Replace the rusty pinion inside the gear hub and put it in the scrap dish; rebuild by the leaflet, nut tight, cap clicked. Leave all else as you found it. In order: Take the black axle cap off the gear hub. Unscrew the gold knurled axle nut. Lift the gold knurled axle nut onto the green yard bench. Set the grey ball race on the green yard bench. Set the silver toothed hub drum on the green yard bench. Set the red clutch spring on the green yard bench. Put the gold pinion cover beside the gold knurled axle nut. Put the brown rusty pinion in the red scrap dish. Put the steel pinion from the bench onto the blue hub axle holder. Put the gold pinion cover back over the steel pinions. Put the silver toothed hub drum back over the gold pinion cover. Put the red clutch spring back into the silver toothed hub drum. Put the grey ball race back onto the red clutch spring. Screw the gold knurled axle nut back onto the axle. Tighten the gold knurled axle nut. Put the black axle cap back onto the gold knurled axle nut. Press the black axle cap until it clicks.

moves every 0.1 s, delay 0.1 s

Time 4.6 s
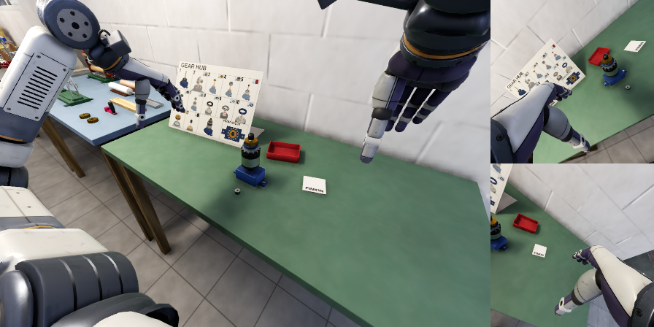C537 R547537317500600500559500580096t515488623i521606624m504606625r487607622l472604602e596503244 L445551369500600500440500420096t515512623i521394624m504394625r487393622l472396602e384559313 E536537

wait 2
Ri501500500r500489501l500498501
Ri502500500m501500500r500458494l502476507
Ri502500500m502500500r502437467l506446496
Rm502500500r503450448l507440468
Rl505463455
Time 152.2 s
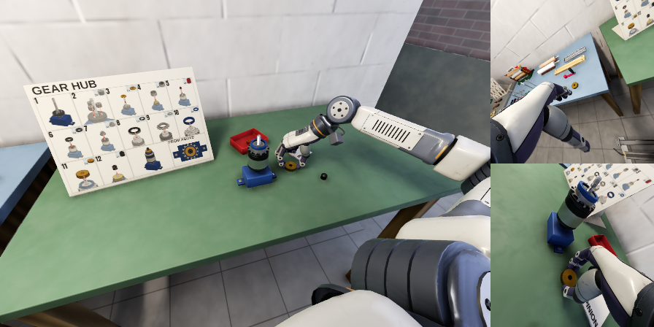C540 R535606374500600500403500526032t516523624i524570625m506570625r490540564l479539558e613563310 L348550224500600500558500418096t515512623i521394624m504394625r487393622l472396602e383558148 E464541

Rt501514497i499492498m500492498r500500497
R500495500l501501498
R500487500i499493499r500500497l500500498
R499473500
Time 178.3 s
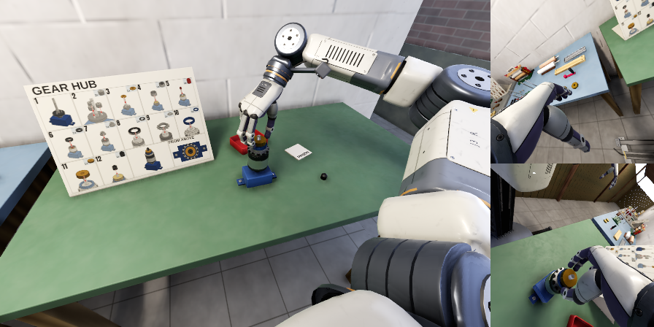C540 R507572360500600500430500429043t515518625i523576625m506576626r490540566l479539560e587535335 L348550224500600500558500418096t515512623i521394624m504394625r487393622l472396602e383558148 E464541

R499500500500445500500e457486517
R499501500500445500500e459484513
R500500500500446499500e462475505
R500500500500448499500e463461496
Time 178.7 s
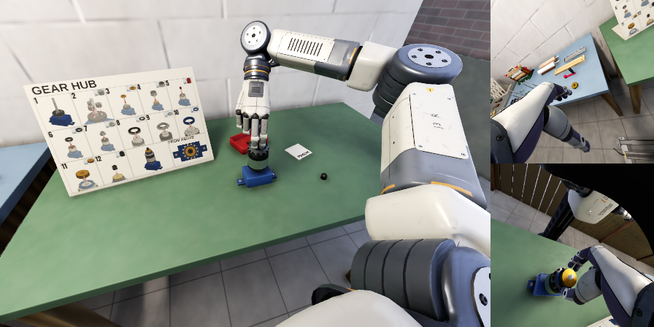C540 R506572360499600500500500400043t515518625i523576625m506576626r490540566l479539560e570529342 L348550224500600500558500418096t515512623i521394624m504394625r487393622l472396602e383557148 E464541

R500499500501451499500t500506500i500495500m501494500e467454489
R501499500501457500500e475462488
R501500500500464500500t500506500i500495500m500494500e483476491
R501500500499478500500t500500499i500495500m500494500
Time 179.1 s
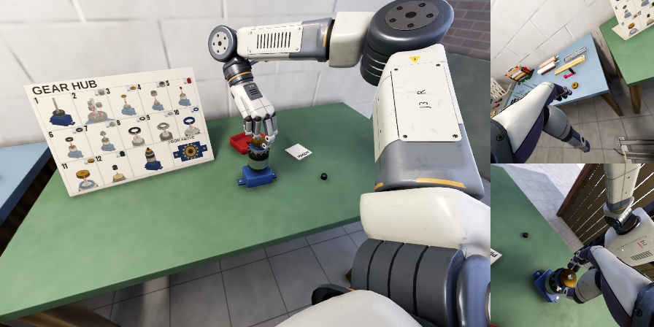C540 R507571361500600500563500423036t515521625i523572625m507572626r490540566l479539560e557514340 L349550224500600500558500418096t515512623i521394624m504394625r487393622l472396602e383558148 E464541

Rt500502499i500499500m500498499
R500500500500498500500t500508498i500498499m500497498r500500499l500500499
Rt500515497i500496499m500496498r500500497l500500497
Rt500517497i499494499m500493498
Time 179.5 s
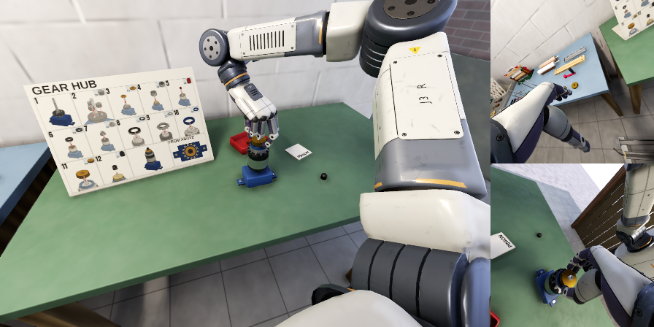C540 R507571360500600500577500436034t516521624i524570625m506570625r490540566l479539560e555511339 L348550224500600500558500418096t515512623i521394624m504394625r487393622l472396602e383558148 E464541

R500500500500508500500r500500497l501500497
R500500500500521500500r500500497l501501498e507509503
R500500500500535500500r500500497l501501498e515519507
R500500500500546500500r500500497l500500498e524524507
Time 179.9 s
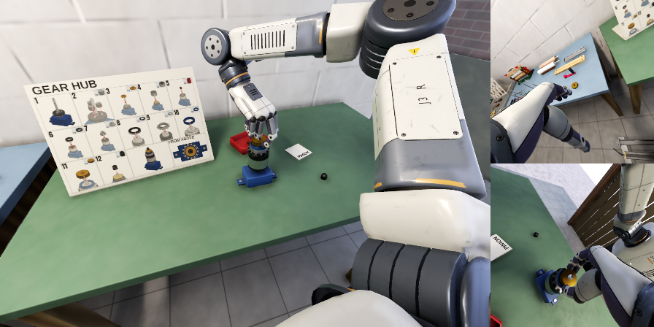C540 R507571361500600500569500427032t515523624i524570625m506570626r490540562l479540556e556513339 L348550224500600500558500418096t515512623i521394624m504394625r487393622l472396602e383557148 E464541

R500501500500553500500e532526504
R501501499500555500500r500501497l500500498e538528500
R500500499500555500500e542528495
R500500500500556500500
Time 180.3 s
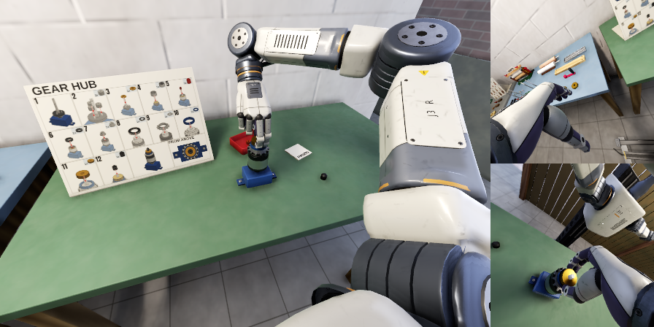C540 R507572361500600500506500400032t515523624i524570625m506570626r491540559l479540554e567523341 L348550224500600500558500418096t515512623i521394624m504394625r487393622l472396602e383558148 E464541

R500500500500556500500t502515496r499501499l500501498e546527486
R500500500501555500500
R500501500500555500500
R500500500500556500500t502514497i499494498r500501499
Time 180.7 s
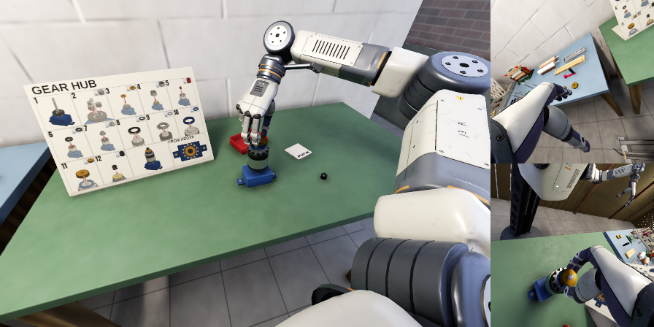C540 R507571361501600500434500425031t515524624i524570626m506570626r490541557l478541551e585533336 L348550224500600500558500418096t515512623i521394624m504394625r487393622l472396602e382557148 E464541

R500500500500555500500
R500500500501555500500
R500500500501554500500
R500500500500554501500
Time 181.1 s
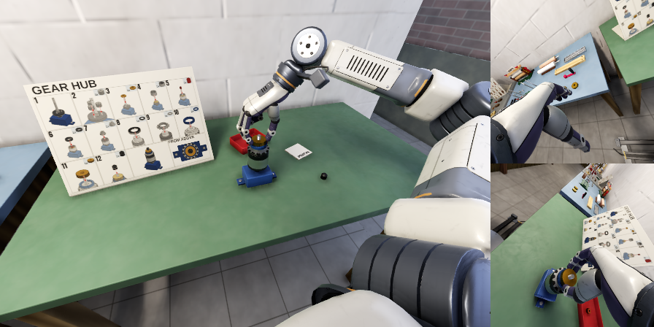C540 R507571361501600500400501493032t515524624i524570625m506570626r490542556l478541551e599542327 L348550224500600500558500418096t515512623i521394624m504394625r487393622l472396602e382557148 E464541

R500500500500553501500
R500500500500552500500e499492499
R500500500500554500500
R500500500500555500500
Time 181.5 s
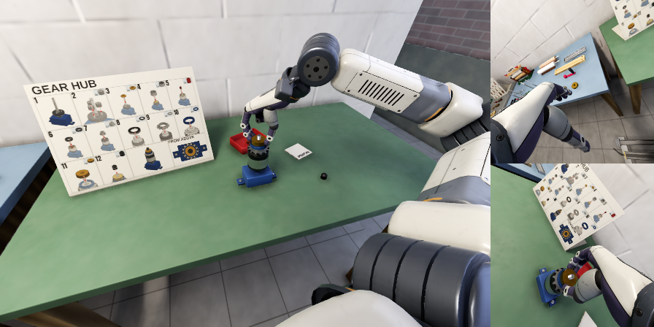C540 R507571360500600500421500562032t515524624i524570625m506570626r490542556l478541551e603545324 L348550224500600500558500418096t515512623i521394624m504394625r487393622l472396602e382557148 E464541

R500500500500555500500
R500500500500556500500e464454517
R500500500500556500500
R500500501500556500500
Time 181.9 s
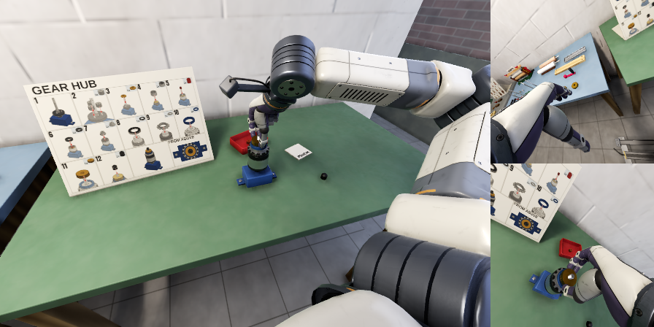C540 R507572360500600500486500599031t515524624i524570625m506570626r490542556l478541551e593532329 L348550224500600500558500418096t515512623i521394624m504394625r487393622l472396602e383557148 E464541

R500500501500555500500e449461513
R500500500500555500500
R500500500500555500500e453474508
R500500501500556500500
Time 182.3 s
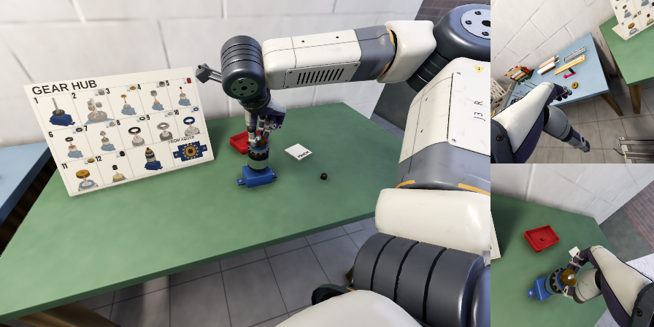C540 R507572360500600500560500580032t516523624i524570625m506570626r490542556l478541551e574516335 L349550224500600500558500418096t515512623i521394624m504394625r487393622l472396602e383557148 E464541

R500500500500552500500t501509498i499496499m500495498e465486504
R500500500500545500500t500502500i500499500m500499500e472485499
R501500500500534500500t500498500i500502500m500502500
R501500500500518500500t500496500i500504500m500504500
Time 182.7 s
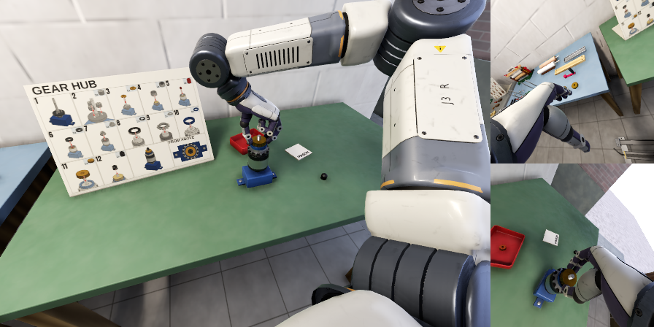C540 R507572360500600500598500521033t515523624i524571625m506570626r490542556l478541551e559510336 L348550224500600500558500418096t515512623i521394624m504394625r487393622l472396602e383558148 E464541

Rt501496500i500505500m500504500
Ri500502500
R500500500500500500500t500498500m500502500r500498502l500499502
R499500500r500498506l500498505
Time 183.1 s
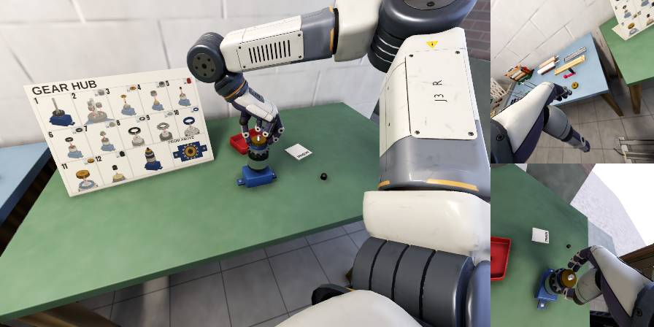C540 R507572360500600500600500505041t516519625i524575625m506575626r490542556l478541551e557509336 L348550224500600500558500418096t515512623i521394624m504394625r487393622l472396602e383558148 E464541

R499500500500499500500i500501501l500499504
R500500500500488500500
R500500500500475500500i500501500r500500502l501500502
R501500500500461500500r500500502e520501494
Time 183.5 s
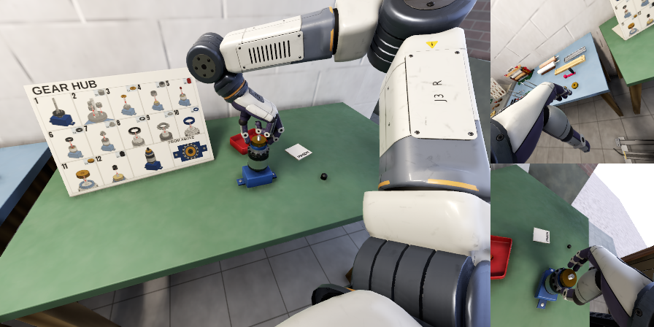C540 R507572360500600500600500510043t516518625i524576626m506576626r490540562l478540555e558509336 L348550224500600500558500418096t515512623i521394624m504394625r487393622l472396602e383558148 E464541

R501500500500451500500r500500502
R500500500500446500500r500500502l500500502
R500500500500445500500r500500502e544517492
R500500500500445500500r500500502l500500502
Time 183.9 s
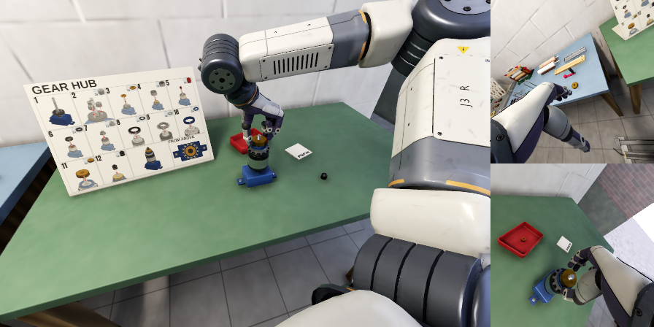C540 R507571361500600500574500567043t516518625i524576625m506576626r490540564l479539557e569511334 L348550224500600500558500418096t515512623i521394624m504394625r487393622l472396602e383557148 E464541

R500500499500445500500e551540492
R500500499500445500500e551554492
R501501500500445500500
R501500501500446500500
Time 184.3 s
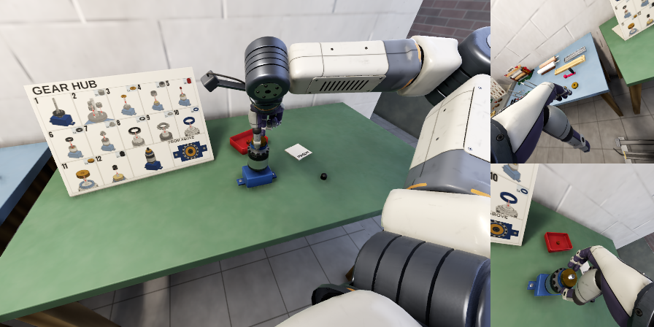C540 R506572360500600500505500600043t516518625i524576625m506576626r490540566l479539559e589526331 L348550224500600500558500418096t515512623i521394624m504394625r487393622l472396602e383558148 E464541

R501500500500445500500
R500500500499445500500
R500501500499447500500
R500500501499448501500
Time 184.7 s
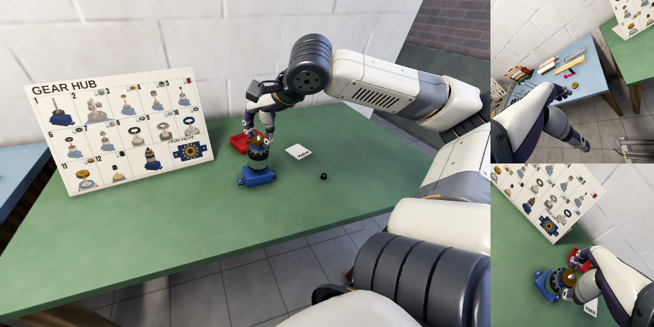C540 R507572360501600500434501575043t516518625i524576625m506576626r490540566l479539559e601543325 L348550224500600500558500418096t515512623i521394624m504394625r487393622l472396602e382558148 E464541

R500500501500448501500
R500500501500447501500
R500500500500445500500e483483514
R500500500500444500500
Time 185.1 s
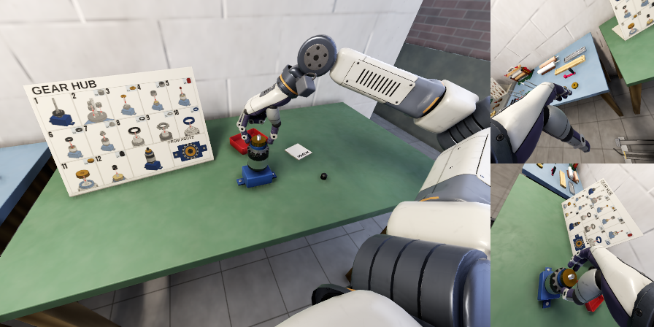C540 R507572361500600500401500512043t516518625i524576625m506576626r490540566l479539559e601545325 L348550224500600500558500418096t515512623i521394624m504394625r487393622l472396602e382557148 E464541

R500500500500444500500
R499501500500445500500e464479523
R499500500500445500500
R499500500500445500500e457482522
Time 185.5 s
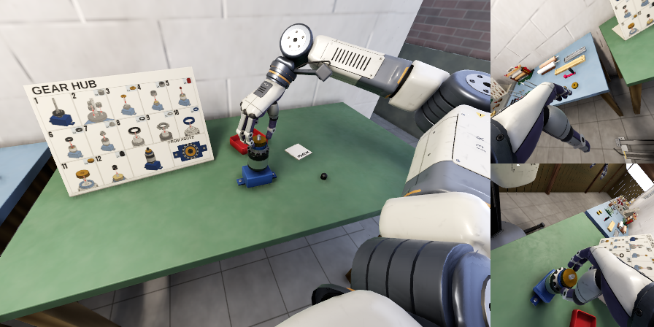C540 R507572360500600500421501439043t516518625i524576625m506576626r490540566l479539559e590537334 L348550224500600500558500418096t515512623i521394624m504394625r487393622l472396602e383557148 E464541

R499500500499444500500
R500500500500444500500e457485516
R500500500500444500500e460484511
R500500500501447499500e463470502
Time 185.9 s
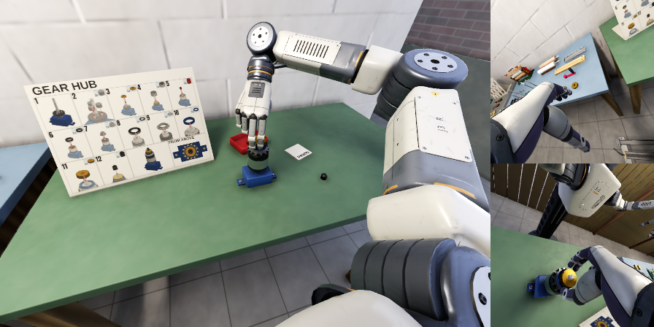C540 R507572360499600500487500401043t516518625i524576625m506576626r490540566l479539559e572531342 L348550224500600500558500418096t515512623i521394624m504394625r487393622l472396602e383558148 E464541

R500500500501449499500e465458494
R500499500501453499500t499505500i500495500m500494500e470456488
R500499500500459500500e477467489
R501500500499468500500t500505500i500495500m500494500e486480492
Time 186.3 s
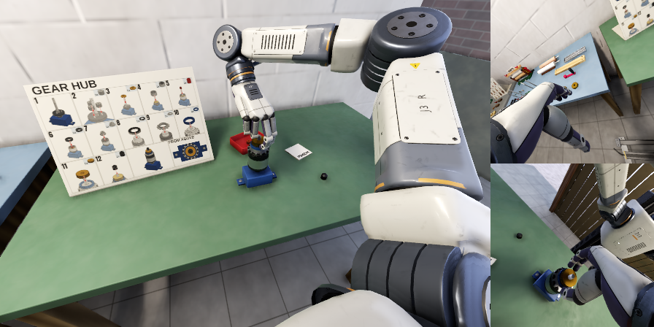C540 R507572361500600500555500417041t515518625i524575625m506574626r490540566l479539559e559516341 L349550224500600500558500418096t515512623i521394624m504394625r487393622l472396602e383557148 E464541

R501501500499482500500t500505500i500495500
Rt500500499i500495500m500499499
Rt499501499i499500500m500498499
Rt500507499i499498500m500496499r500500499
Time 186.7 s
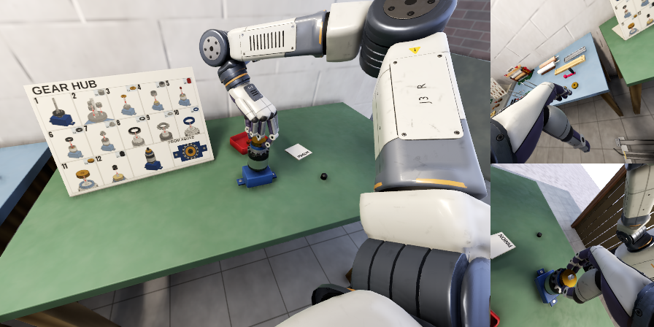C540 R507572360500600499577500436034t516521625i524569626m506570626r490540566l479539559e555511339 L348550224500600500558500418096t515512623i521394624m504394625r487393622l472396602e383558148 E464541

Rt500513498i499496499m500494499r500500497l500500498
Rt501517497i500493498m500492498l501500497
R500500500t501521495i499491497m499490496r500500497
Rt501522494i499490497m499489496r500500497l501501498
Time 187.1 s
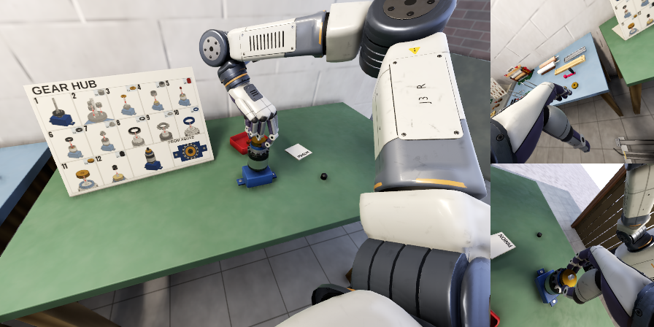C540 R507572360500600499577500436032t516522624i524569625m507569626r490540563l479539557e555511339 L348550224500600500558500418096t515512623i521394624m504394625r487393622l472396602e383558148 E464541

R500500500501505500500t501522494r500500497l500500498
R500500500501518500500r500500497l500500498e505507503
R500500500500532500500r500500497l500500498e512517507
R500500500500544500500e521525508
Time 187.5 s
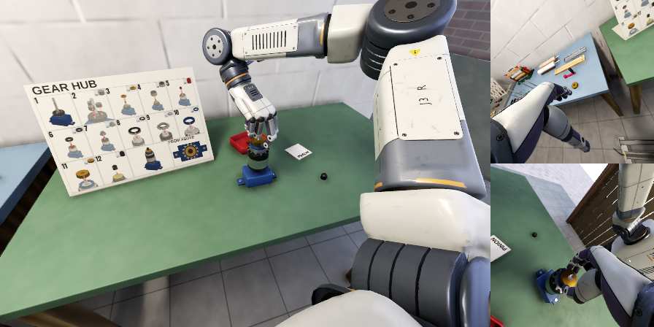C540 R507572361500600501566500425031t516523624i524569625m506569625r490540560l479540554e556512339 L348550224500600500558500418096t515512623i521394624m504394625r487393622l472396602e383557148 E464541

R500500500500551500500r500501498l500501498e529526505
R500500500500554500500e536527501
R500500500500556500500e541527496
R500500500500556500500r500501499l500501499e544527491
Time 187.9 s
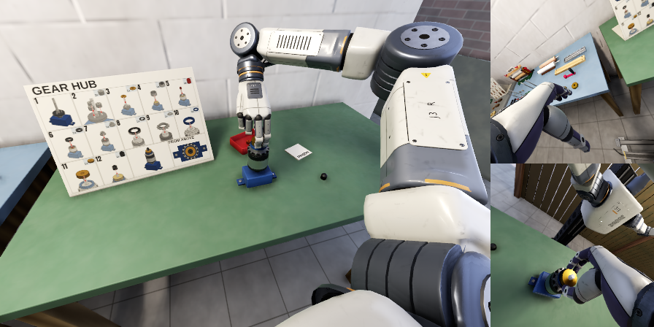C540 R507572360500600500501500400031t515523624i524569625m506569625r490541558l478541552e566523341 L348550224500600500558500418096t515512623i521394624m504394625r487393622l472396602e383558148 E464541

R500500500500556500500
R500500500500555500500e545525483
R500500500500555501500r499501499
R500500500500555501500
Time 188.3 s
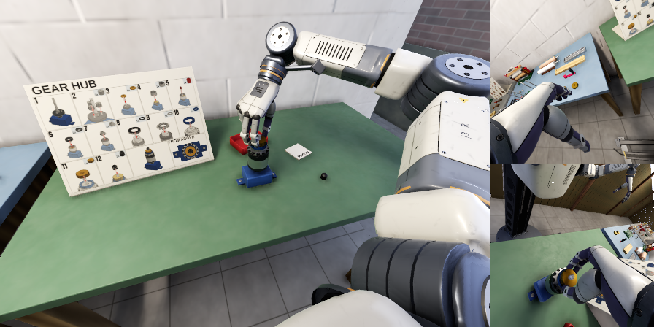C540 R507572360501600500430501429031t515523624i524569625m506569625r490542557l478542551e584533336 L348550224500600500558500418096t515512623i521394624m504394625r487393622l472396602e383558148 E464541

R500500500500555500500
R500500500500555500500
R500500500500555500500
R501500500500555500500
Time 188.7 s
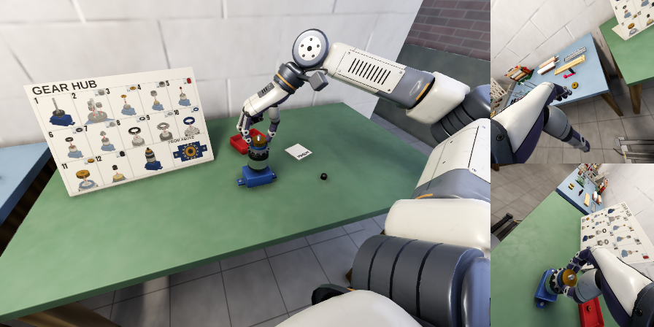C540 R507572360500600500400500498031t515523624i524569625m506569625r490542556l478542551e599542327 L348550224500600500558500418096t515512623i521394624m504394625r487393622l472396602e383558148 E464541

R500500500500554500500
R500500500500553500500e501496498
R500500500500553500500
R501500500500554500500
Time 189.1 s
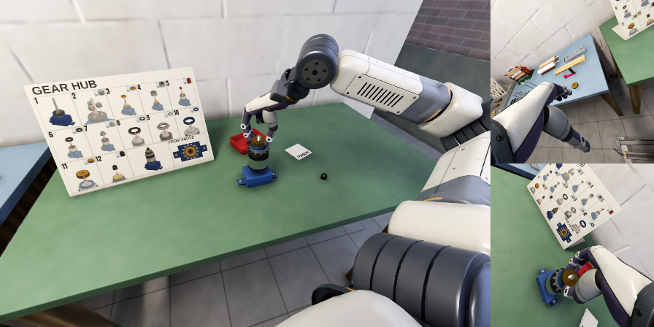C540 R507572360500600500425500566031t514523624i524569625m506570625r490542556l478542551e603546324 L348550224500600500558500418096t515512623i521394624m504394625r487393622l472396602e383558148 E464541

R501500500500555500500e475464514
R501500501500556499500
R501500501500556499500
R500500500500556500500t506520495m500487496r500501499e452457518
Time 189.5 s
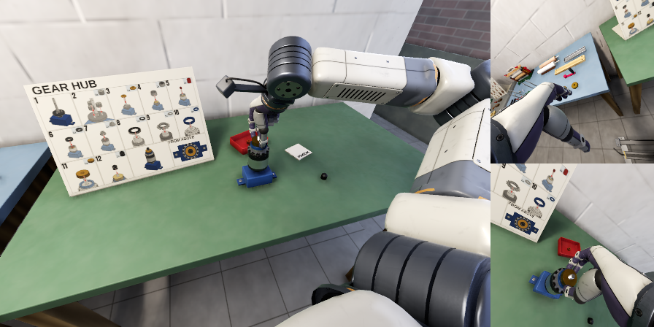C540 R507572360500600500491500600030t512524624i525569625m506570625r490542556l478542551e595533329 L349550224500600500558500418096t515512623i521394624m504394625r487393622l472396602e383557148 E464541

R500500500500556500500e449457513
R501500500500556500500t510520495
R500500499500485500500
R498500500t513521495i497489497m499489496
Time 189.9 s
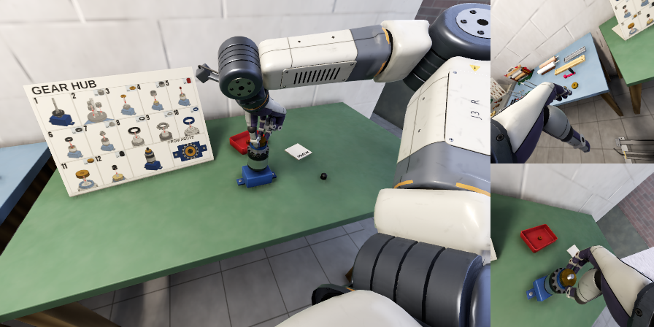C540 R507572360500600500558500581029t509524624i525569625m506568625r490543556l478542551e575517335 L349550224500600500558500418096t515512623i521394624m504394625r487393622l472396602e383557148 E464541

hold
Rt504521494i498487497m501493497
hold
R494500501500501501500
